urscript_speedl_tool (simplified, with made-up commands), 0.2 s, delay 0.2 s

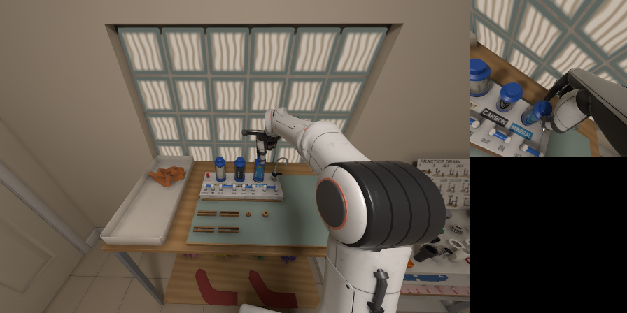R 130 494 680, 0 100 1, 2 -1 100, 24, tips 15 35 177, 27 96 179, 9 63 94, -14 59 84, -31 58 76. Base. Camera 697, 0 58 81, 100 0 0

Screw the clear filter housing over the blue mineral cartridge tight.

speedl(in_tool([0.000, 0.000, 0.000, 0.00, 0.00, 0.00]), a=5)
rq_move(251)
set_thumb([0.025, 0.027, 0.002])
set_index([-0.020, -0.024, -0.005])
set_middle([0.000, 0.001, 0.008])
set_ring([0.000, -0.005, 0.004])
set_little([0.005, -0.001, 0.006])
set_base([0.000, 0.000, 0.00])
